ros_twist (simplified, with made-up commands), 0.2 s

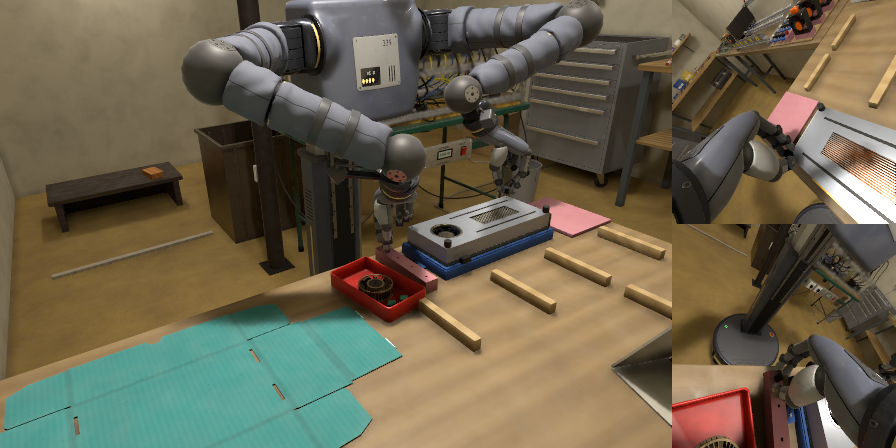R 401 -189 42, 0 0 -100, -85 52 0, 20, tips 15 29 125, 24 65 126, 6 64 125, -10 41 66, -21 39 60. L 416 123 82, 0 0 -100, -49 -87 0, 4, tips 15 -34 124, 25 -54 125, 6 -54 125, -10 -43 56, -22 -42 51. Base. Camera 1061 -686 468, -78 46 -43, 53 85 -4

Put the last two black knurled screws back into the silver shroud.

right_twist: {linear: {x: -0.001, y: 0.000, z: -0.008}, angular: {x: 0.00, y: 0.00, z: 0.00}}
right_gripper: {position: 0.021}
right_thumb: {thumb_x: 0.000, thumb_y: 0.000, thumb_z: 0.000}
right_index: {index_x: 0.000, index_y: 0.000, index_z: 0.000}
right_middle: {middle_x: 0.000, middle_y: 0.000, middle_z: 0.000}
right_ring: {ring_x: 0.000, ring_y: 0.000, ring_z: 0.000}
right_little: {little_x: 0.000, little_y: 0.000, little_z: 0.000}
left_twist: {linear: {x: 0.000, y: 0.000, z: 0.000}, angular: {x: 0.00, y: 0.00, z: 0.00}}
left_gripper: {position: 0.000}
left_thumb: {thumb_x: 0.000, thumb_y: 0.000, thumb_z: 0.000}
left_index: {index_x: 0.000, index_y: 0.000, index_z: 0.000}
left_middle: {middle_x: 0.000, middle_y: 0.000, middle_z: 0.000}
left_ring: {ring_x: 0.000, ring_y: 0.000, ring_z: 0.000}
left_little: {little_x: 0.000, little_y: 0.000, little_z: 0.000}
cmd_vel: {linear: {x: 0.000, y: 0.000}, angular: {z: 0.00}}
